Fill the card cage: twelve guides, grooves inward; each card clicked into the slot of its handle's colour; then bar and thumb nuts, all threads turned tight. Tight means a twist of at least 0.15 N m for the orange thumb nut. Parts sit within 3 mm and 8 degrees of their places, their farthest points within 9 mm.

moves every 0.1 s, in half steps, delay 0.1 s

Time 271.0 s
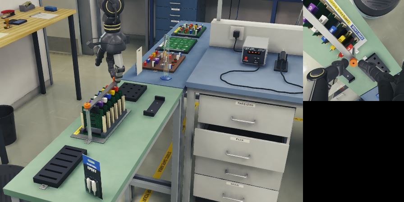C527 R464637580500600499449501586024t500475675i530624657m500523678r470620661e393478561

R501500498500398500500r500503497
R500500500502398501500r500502498
R500500500502400501500r500504496
R500502500500400500500
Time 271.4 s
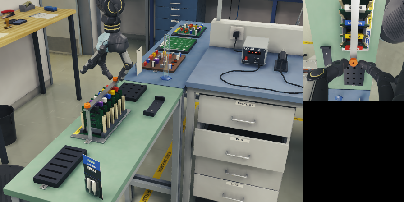C527 R464637580500600500403500526024t500475675i530624657m500523678r470622660e394481550

R500502500500410500500t500503500m500497500r500503497
R499502502500428500500t500504500m500495500e504520451
R500502500e503518459
R500502500500514500500t500499500m500499500r500503497e500502496
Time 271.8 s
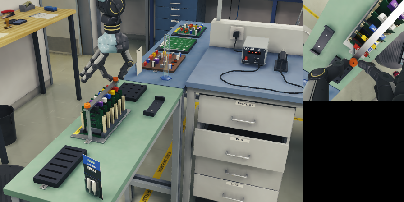C527 R464637580500600500405501467019t500478675i530624657m500520678r470621660e394485540

R500502500500556500500t500502499i500499501m500496498r500502498e497484537
R499500502500584500500t500505498i500496504m500491496r500499501
R500500500500598500500t500508497i500492507m500488495r500495504
R500500500500600500500i500491507m500489496r500493506
